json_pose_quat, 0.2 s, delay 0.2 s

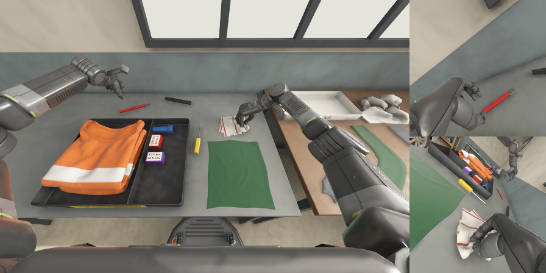R 583 -193 22, 1 14 -99, 0 99 14, 0, tips 14 37 125, 25 47 125, 7 51 125, -10 43 56, -22 42 51. L 667 411 152, 14 4 -99, -93 -33 -14, 34, tips 15 -22 124, 24 -71 125, 6 -71 125, -10 -41 66, -22 -39 59. Base. Head 0 50. Camera 95 1 561, 60 0 -80, 0 -100 0
{"right": {"position": [0.583, -0.193, 0.022], "rotation": [0.003, 0.001, 0.998, 0.069], "gripper": 0.000, "thumb": [0.014, 0.037, 0.125], "index": [0.025, 0.047, 0.125], "middle": [0.007, 0.051, 0.125], "ring": [-0.010, 0.043, 0.056], "little": [-0.022, 0.042, 0.051]}, "left": {"position": [0.667, 0.411, 0.152], "rotation": [0.057, -0.815, 0.575, -0.043], "gripper": 0.034, "thumb": [0.015, -0.022, 0.124], "index": [0.024, -0.071, 0.125], "middle": [0.006, -0.071, 0.125], "ring": [-0.010, -0.041, 0.066], "little": [-0.022, -0.039, 0.059]}, "base": [0.000, 0.000, 0.000], "head": [0.002, 0.874]}

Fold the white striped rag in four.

{"right": {"position": [0.583, -0.195, 0.021], "rotation": [0.000, 0.001, 0.998, 0.069], "thumb": [0.019, 0.070, 0.109], "index": [0.019, 0.034, 0.119], "middle": [0.005, 0.037, 0.117], "ring": [-0.010, 0.042, 0.056], "little": [-0.021, 0.041, 0.051]}, "left": {"position": [0.667, 0.412, 0.151], "index": [0.024, -0.072, 0.125], "middle": [0.006, -0.072, 0.125], "ring": [-0.010, -0.040, 0.066]}}
